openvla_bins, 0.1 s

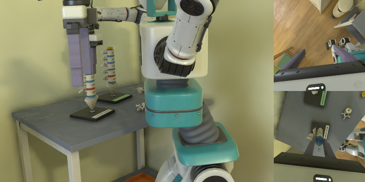R -213 -91 1612, 3 97 25, 86 10 -49, 34. L -133 -40 872, 4 97 26, 0 -26 97, 128. Base. Camera 1287, -4 -97 -26

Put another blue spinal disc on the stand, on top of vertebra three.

128 128 128 128 128 128 101 128 128 128 128 128 128 255 128 128 128
